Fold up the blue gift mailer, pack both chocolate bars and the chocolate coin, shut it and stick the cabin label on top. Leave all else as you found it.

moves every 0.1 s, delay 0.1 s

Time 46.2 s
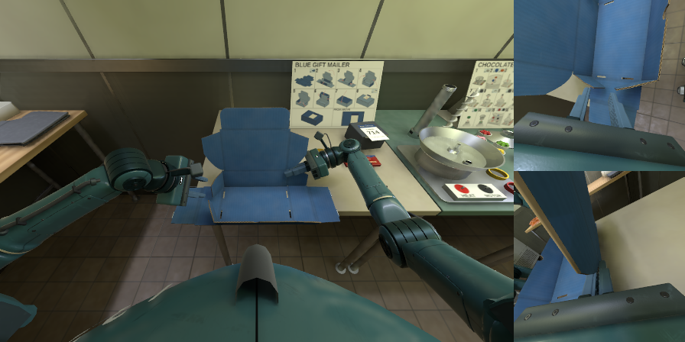C546 R523617361409539489497522598002e577592292 L461604334532578554488560421034e380575261 E500546

L482504484523507508500
L482504485523507508500
L484504487523506507500
L486505487522506506500
L490508488520505503500
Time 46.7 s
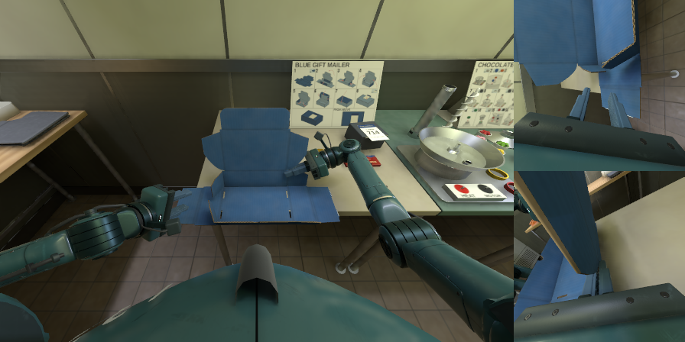C546 R523617361409539489498522598002e577592292 L451606326530554579469584455034e371564242 E500546

L494512490519503499500e501507471
L497515490518502496500e509524462
L500515492513502495500e517534455
L502514495508500495500e524538453
L502513497505499495500e533540452
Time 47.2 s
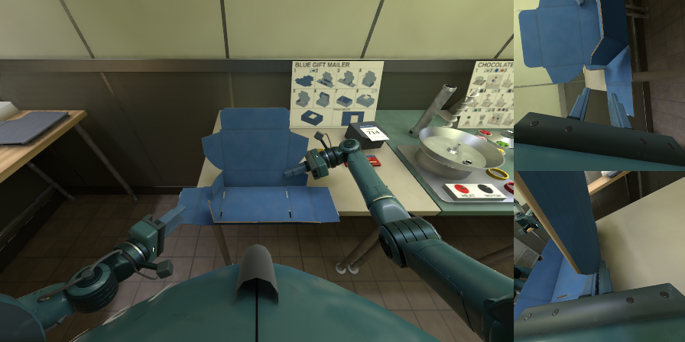C546 R523617361409539489498522598002e577592292 L449613320536527589471594483034e377575222 E500546

L503512498505499494500e544541450
L502512498505499494500e556541449
L502513497504499494500
L502516497503499494500e586537458
L504518497503499493500e591531470
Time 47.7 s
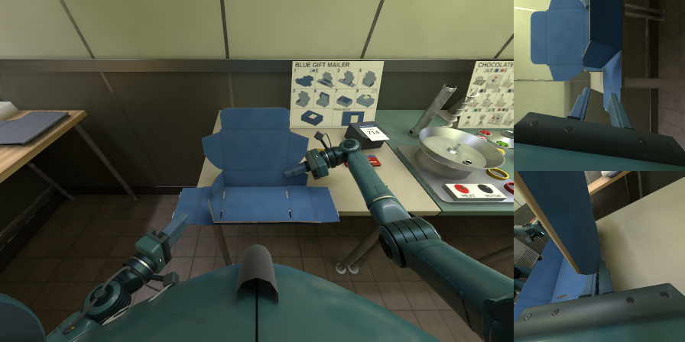C546 R523617361409539489498522598002e577592292 L450620318537516592482598491034e411597196 E500546

L507517496504499491500e576521485
L507517496505499490500e556513495
L506516497505499491500
L505512498503499493500
hold
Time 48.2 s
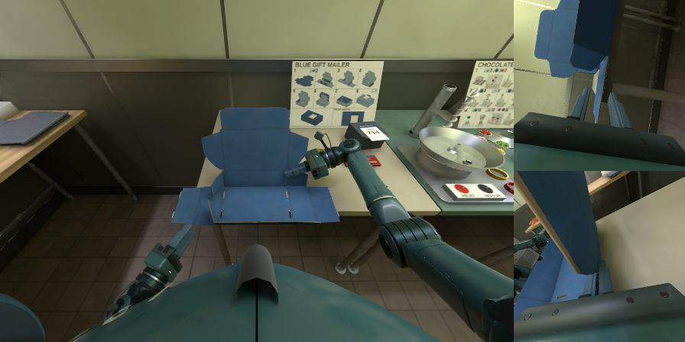C546 R523617361409539489498522598002e577592292 L453629316536502593498600499034e440604194 E500546

L501502500500500499500
hold
hold
L504500511
L508500522
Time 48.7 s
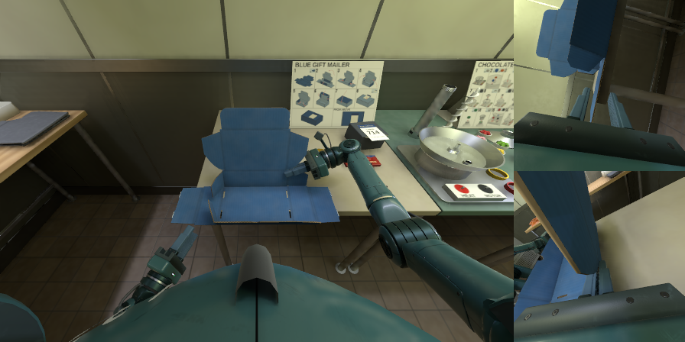C546 R523617361409539489498522598002e577592292 L454630316536501593500600499034e440605195 E500546

L510500526500499500500
L509500524
L506500515
hold
hold
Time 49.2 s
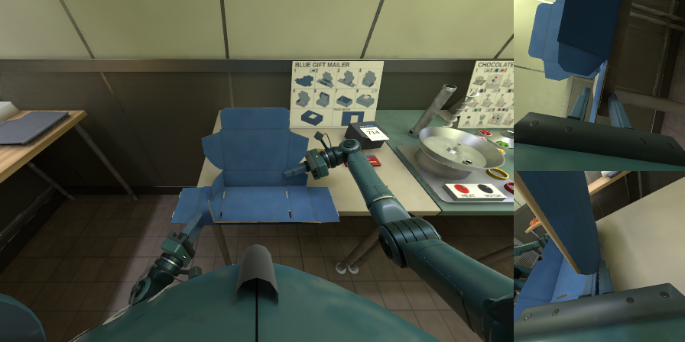C546 R523617361409539489498522598002e577592292 L458630327535501593500600499034e439609203 E500546

L500500500500500500466
hold
hold
hold
hold
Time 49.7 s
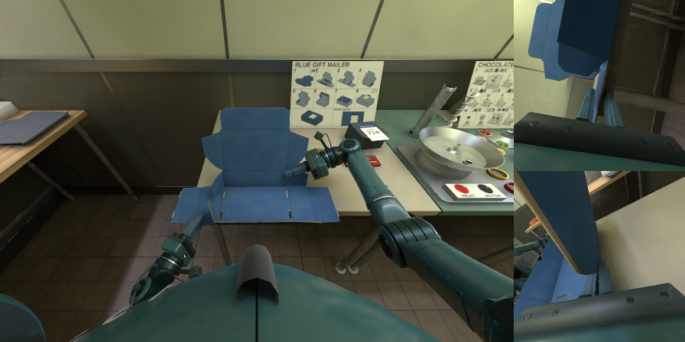C546 R523617361409539489498522598002e577592292 L458630327535501593500600499009e439609203 E500546

hold
hold
hold
L500497501500500509500e491498498
L501493501500500518500
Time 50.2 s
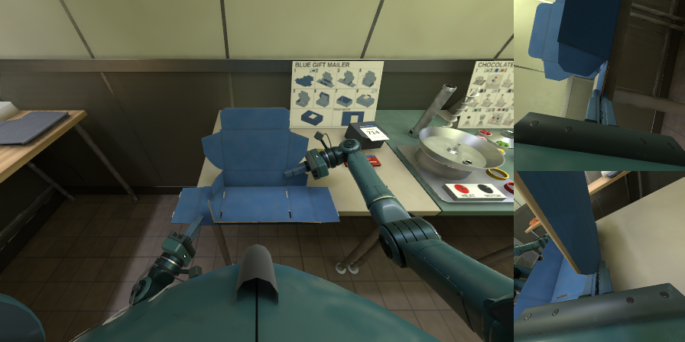C546 R523617361409539489498522598002e577592292 L458629327535502593495600499003e438609202 E500546

L502491501500500521500e454493503
L503490502501501520500e434488514
L505490502501501520500e422482529
L506491502500501521500e426478540
L506492501500502520500e443479542
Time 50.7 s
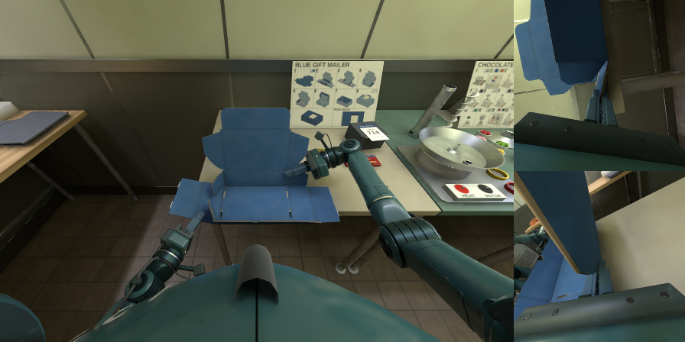C546 R524617361408539489498522598002e578592292 L459624327530516594457590498003e404601212 E500546

L506493502500502520500e463484537
L507494501500502521500
L507494501499502521500
L507495501499501521500
L507496501499501521500
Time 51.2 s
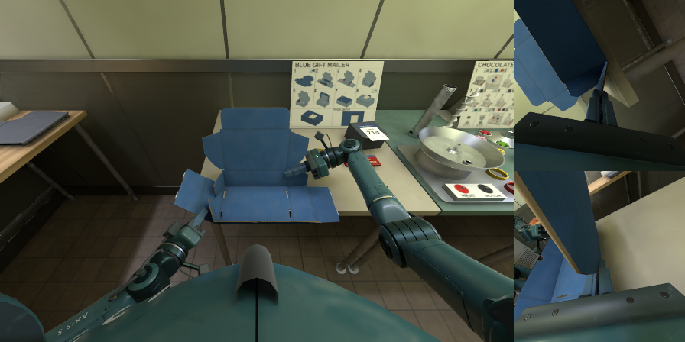C546 R523617361408539489498522598002e577592292 L462620327522528593426567498003e392596227 E500546

L507497501499501521500
L507498501499500521500e505506519
L507499501499500521500
L506500501499500519514
L500503501499500504500
